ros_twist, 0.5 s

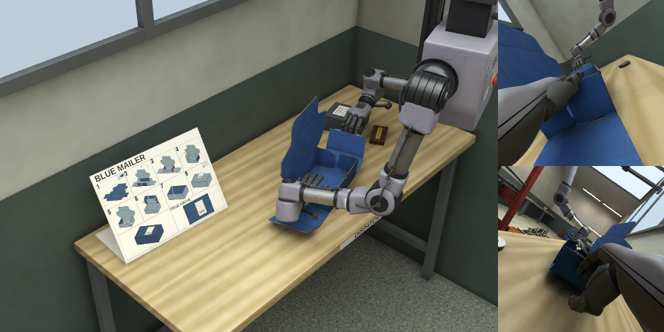R 384 -274 73, 2 52 -86, 4 85 52, 42, tips 15 18 124, 23 75 126, 5 75 125, -13 76 122, -34 76 109. L 384 120 20, -6 -53 -84, -16 84 -52, 31, tips 60 -102 74, 30 -143 97, 5 -153 102, -20 -145 98, -44 -123 85. Base. Camera -286 1792 1451, 39 -71 -58, -88 -48 -1

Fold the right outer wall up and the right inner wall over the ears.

right_twist: {linear: {x: 0.001, y: 0.145, z: 0.044}, angular: {x: 0.46, y: -0.02, z: 0.00}}
right_gripper: {position: 0.043}
right_thumb: {thumb_x: 0.000, thumb_y: 0.000, thumb_z: 0.000}
right_index: {index_x: 0.000, index_y: 0.000, index_z: 0.000}
right_middle: {middle_x: 0.000, middle_y: 0.000, middle_z: 0.000}
right_ring: {ring_x: 0.000, ring_y: 0.000, ring_z: 0.000}
right_little: {little_x: 0.000, little_y: 0.000, little_z: 0.000}
left_twist: {linear: {x: 0.000, y: 0.000, z: 0.000}, angular: {x: 0.00, y: 0.00, z: 0.00}}
left_gripper: {position: 0.029}
left_thumb: {thumb_x: -0.015, thumb_y: -0.005, thumb_z: -0.001}
left_index: {index_x: 0.000, index_y: 0.000, index_z: 0.000}
left_middle: {middle_x: 0.000, middle_y: 0.000, middle_z: 0.000}
left_ring: {ring_x: 0.000, ring_y: 0.000, ring_z: 0.000}
left_little: {little_x: 0.000, little_y: 0.001, little_z: 0.002}
cmd_vel: {linear: {x: 0.000, y: 0.000}, angular: {z: 0.000}}
